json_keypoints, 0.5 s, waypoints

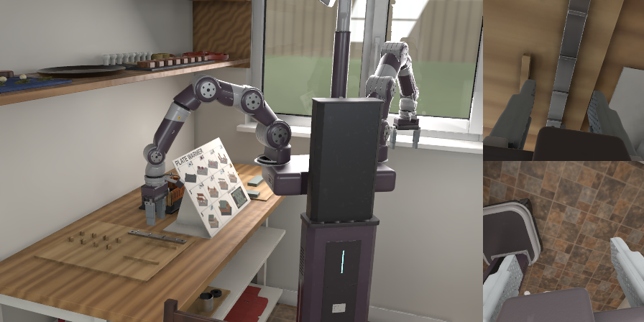R 303 -451 236, 0 0 -100, 0 -100 0, 94. L -30 610 81, 0 0 -100, 86 -51 0, 56. Base. Camera -1657 614 717, 95 -17 -26, -17 -98 2
{"right": {"points": [302.6, -450.6, 355.8, 302.5, -393.6, 235.8, 302.5, -507.6, 235.8]}, "left": {"points": [-29.5, 610.1, 201.1, 2.9, 590.5, 81.0, -63.0, 629.2, 81.2]}, "base": [0.0, 0.0, 0.000]}

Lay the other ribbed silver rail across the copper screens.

{"right": {"points": [302.8, -450.5, 355.9, 302.5, -393.5, 235.9, 302.5, -507.5, 235.9]}, "left": {"points": [-30.3, 607.4, 169.3, -7.3, 594.6, 49.2, -53.3, 621.5, 49.3]}, "base": [0.0, 0.0, -0.001]}
